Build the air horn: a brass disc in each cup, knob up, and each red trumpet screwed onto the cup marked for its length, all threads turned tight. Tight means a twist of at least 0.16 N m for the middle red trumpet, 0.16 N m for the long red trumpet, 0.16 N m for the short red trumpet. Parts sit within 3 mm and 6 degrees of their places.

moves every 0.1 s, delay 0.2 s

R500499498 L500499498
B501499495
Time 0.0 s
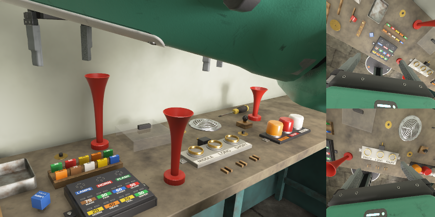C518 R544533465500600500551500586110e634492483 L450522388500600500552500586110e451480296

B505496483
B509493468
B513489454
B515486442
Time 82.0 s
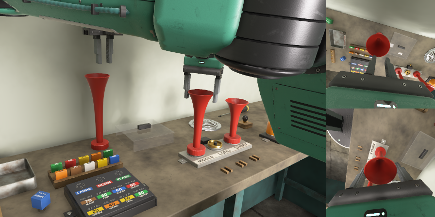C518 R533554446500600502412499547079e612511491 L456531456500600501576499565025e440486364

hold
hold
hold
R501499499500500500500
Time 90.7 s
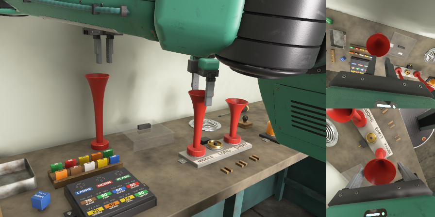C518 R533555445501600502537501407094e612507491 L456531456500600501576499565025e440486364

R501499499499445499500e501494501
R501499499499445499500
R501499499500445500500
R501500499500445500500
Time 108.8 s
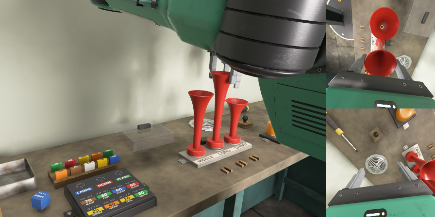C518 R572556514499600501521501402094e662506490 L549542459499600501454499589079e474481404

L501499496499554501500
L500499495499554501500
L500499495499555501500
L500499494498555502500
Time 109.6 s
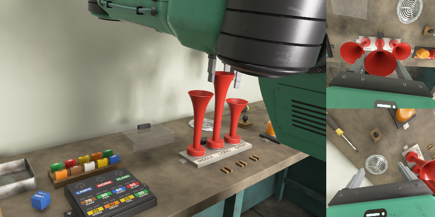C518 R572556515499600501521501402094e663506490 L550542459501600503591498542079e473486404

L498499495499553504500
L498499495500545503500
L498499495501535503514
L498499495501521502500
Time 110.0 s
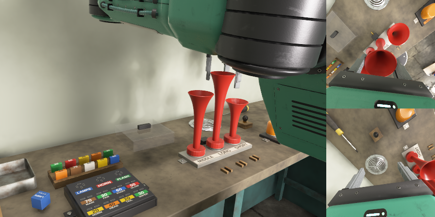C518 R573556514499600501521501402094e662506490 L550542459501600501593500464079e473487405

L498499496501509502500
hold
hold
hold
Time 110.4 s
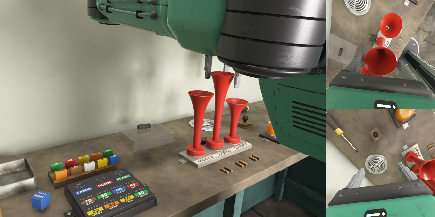C518 R572555514499600501521501402094e662506490 L549542458500600502576501435093e473488404

hold
hold
hold
L500499498500478500500
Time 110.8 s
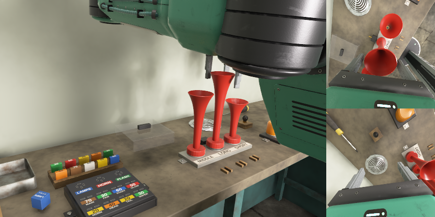C518 R572556514499600501521501402094e662506489 L549542458499600502576502435093e473488405

L500499498501454499500
L500499499501446499500
L500500498501446499500
L500500498501445499500
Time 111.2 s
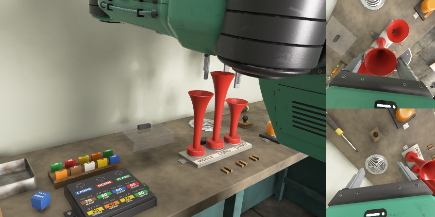C518 R572556514499600501521501402094e662506490 L550542458499600502596501473093e474487405

L500499498501444499500
L499499499501445499500
L499499499501444499500e501494500
L500499499501445498500
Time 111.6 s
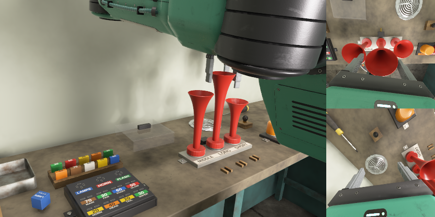C518 R572556514499600501521501402094e662506490 L550542458499600502585500552093e474486405

L500499498501445498500
L499499498501445499500
L500499498501445499500
L500499498501445499500
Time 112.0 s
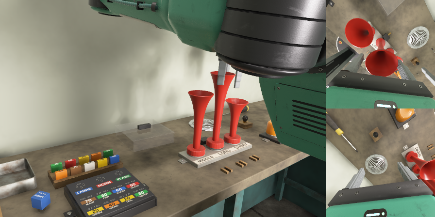C518 R572556514499600501521501402094e662506490 L550542458499600502519498598093e474484404

L500499499501445499500
L500499499501445499500e501492499
L500499498501445499500
L499499498501445499500
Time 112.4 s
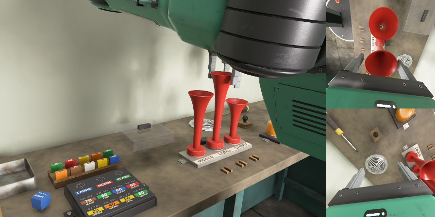C518 R572556514499600501521501402094e662506490 L550542459499600502440498580093e474481404

L499499498501445499500
L499499498501446499500
L500499499501445499500
L500499499501445499500
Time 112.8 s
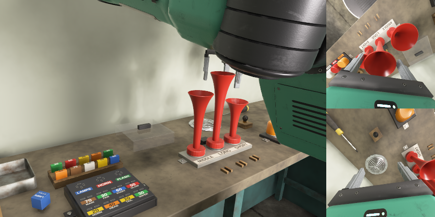C518 R572556514499600501521501402094e662506490 L550542458499600502400499509093e475478404

L500499498501445499500
L500499498501445499500
L499499498501447499500e503490499
L499499499500455499500
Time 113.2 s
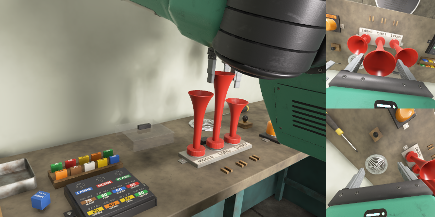C518 R572556514499600501521501402094e662506490 L550542458499600502426501433093e475474403

L500499499500466499479
L500499498501480499500
L499499498501492500500
L498498496500498500500
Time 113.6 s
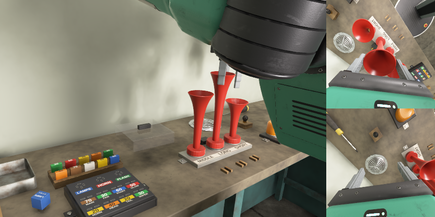C518 R572556514499600501521501402094e662506490 L550542459500600502477502403079e477471403

hold
L499498496500500500493
L499498496500501500504
hold
hold
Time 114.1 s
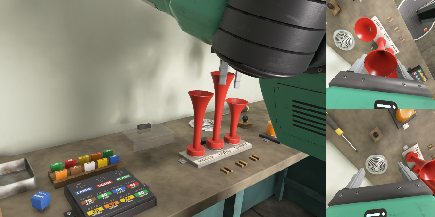C518 R572556514499600501521501402094e662506490 L550542459500600502481502402078e477470403

L498499496500524501500
L498499496499547501500
L498499496499556501500
L498499496499556502500
L498499496499555502500
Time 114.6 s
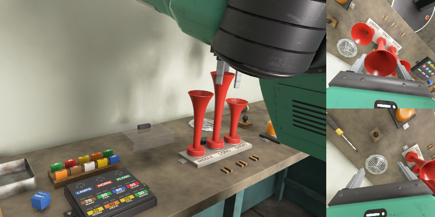C518 R572556514499600501521501402094e662506490 L550542459500600502450502414078e476472403

L498499496499556502500
L499499496499557502500
L499499496499557502500
L499499496499556502500e501506502
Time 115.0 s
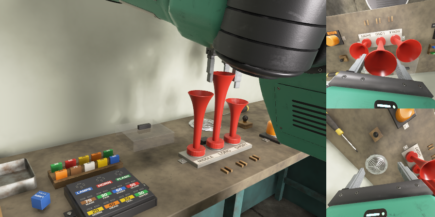C518 R572556514499600501521501402094e662506490 L550542459500600502403501478078e474477403

L499499497500556502500e502504502
L499499497500556502500
L499499497500556502500
L499499497501557502500
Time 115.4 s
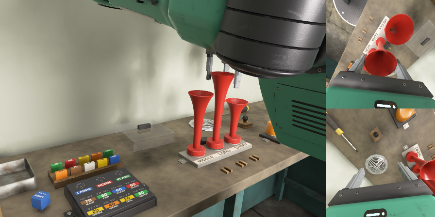C518 R572556514499600501521501402094e662506490 L550542459500600501418500557078e474480404

L499499497501557501500
L499499496500556501500
L500499496500557501500
L500499496500557501500
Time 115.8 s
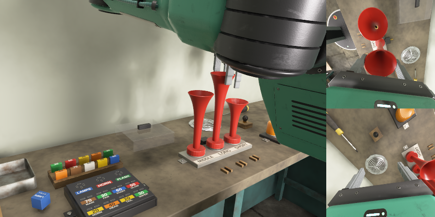C518 R572556514499600501521501402094e662506490 L550542459500600501486498599078e474483404

L500499496499557501500
L500499496499556502500
L499499495499556502500e501502501
L499499495499557502500
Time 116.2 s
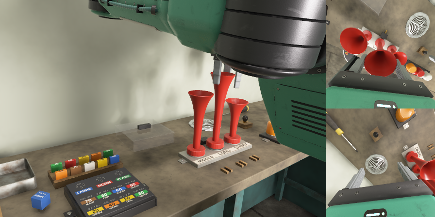C518 R572556514499600501521501402094e662506490 L550542459500600502564498577078e474485404

L499499496499557502500
L499499496499557502500
L499500496499554502500
L499500497499546502500
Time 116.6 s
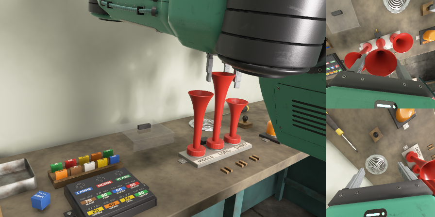C518 R573556514499600501521501402094e662506489 L550542459500600502600500504078e473487404

L499500497500535502515
L500500497500521501500
L500500497500510501500
L500499498501504501500
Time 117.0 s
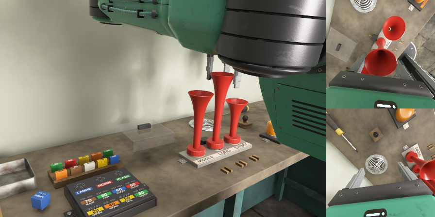C518 R572556514499600501521501402094e662506490 L550542459500600502581501442077e473488405

hold
hold
hold
hold
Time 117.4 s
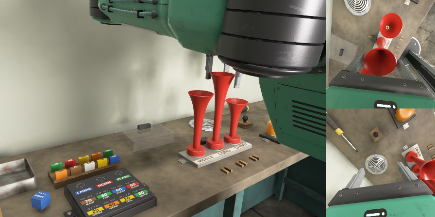C518 R572556514499600501521501402094e662506489 L550543458499600502575502434093e474488405

hold
L499499499500477499500
L499499499501454499500
L500499498501446499500
L500499498501445499500
L500499498501445499500e501495500
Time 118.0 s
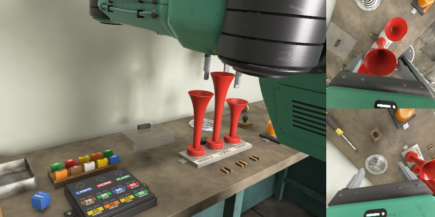C518 R572556514499600501521501402094e662506490 L549543459499600502593502463093e474488405

L499499498501445499500
L499499498501445499500
L500499499501445498500
L500499499501445498500
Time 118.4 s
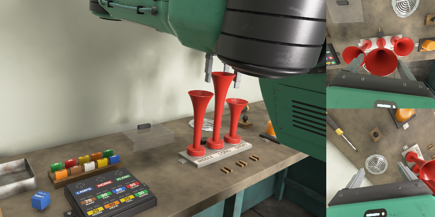C518 R572556514499600501521501402094e662506490 L550542458499600502590500543093e474486405

L499499499501444499500
L500499498501445499500
L500500498501445499500
L500500498501445499500e502493500
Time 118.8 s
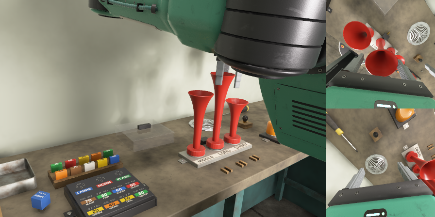C518 R572556514499600501521501402094e662506490 L549542459499600502528498596093e474484404

L500499498501445499500
L500498499501445499500
L499499498501445499500
L499499498501445499500
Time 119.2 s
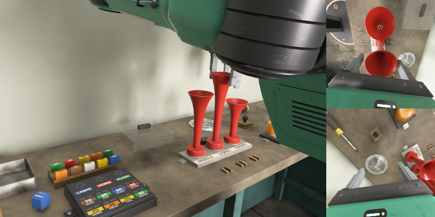C518 R572556514499600501521501402094e662506490 L550543458499600502448498586093e474481404

L499499499501445499500
L500499499501445499500
L500499498501445499500
L500499498501444499500
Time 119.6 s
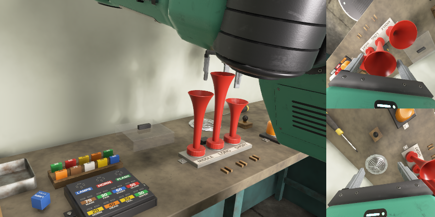C518 R572556514499600501521501402094e662506490 L550543458499600502402499520093e475479404

L499499499501445499500e502490499
L499499499501445499500
L500499498501447499500
L500499498501456499500
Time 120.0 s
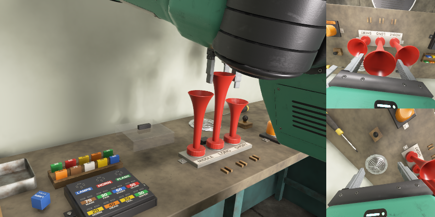C518 R572556514499600501521501402094e662506490 L550543458499600502419500441093e475475404

L499499499500466499479
L499500498500480499500
L500499498500492500500
hold
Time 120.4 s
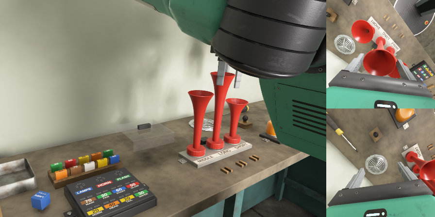C518 R572556514499600501521501402094e662506490 L550542458499600502474502404090e476472403

L499499496500500500500
hold
hold
hold
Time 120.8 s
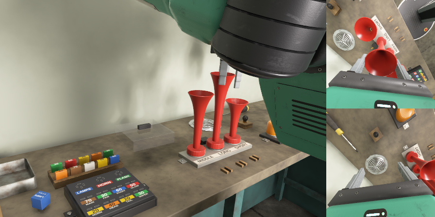C518 R572556514499600501521501402094e662506490 L550543459500600502481502402075e476471403

hold
L499499496500523501500
L499499496499546501500
L499499496499556501500
L499499496499557502500
L499499495499557502500
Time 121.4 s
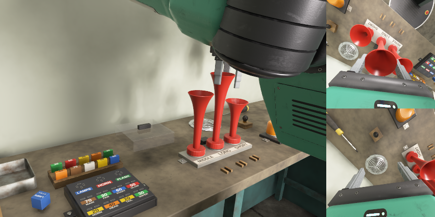C518 R572556514499600501521501402094e662506490 L550543459500600502443502418076e476473403

L499499495499556502500
L499499495499556502500
L499500495499556502500
L499500495499556502500
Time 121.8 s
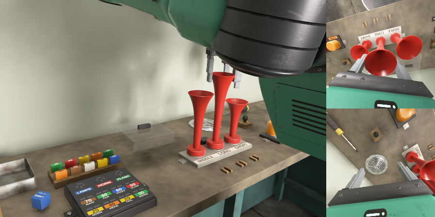C518 R572556514499600501521501402094e662506490 L550543459500600503401501488076e474477404

L499500496499557502500e502504502
L499500496500556502500e502504502
L499500496500557502500
L499500496500557502500
